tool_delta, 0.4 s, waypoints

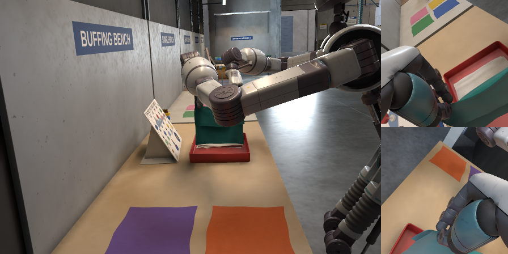R 217 308 1669, 1 100 0, -10 0 -99, 0, tips 21 51 152, 30 67 154, 6 65 153. L 29 305 1685, 0 100 0, -10 0 -99, 0, tips 22 -51 151, 30 -69 154, 6 -66 152. Base. Camera 586, -1 24 97, 100 5 0

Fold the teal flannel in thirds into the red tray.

R501448501500500500500t502514495i500490496m500499499 L501449502500500500500t502488495i499510497m500500500 B500500500
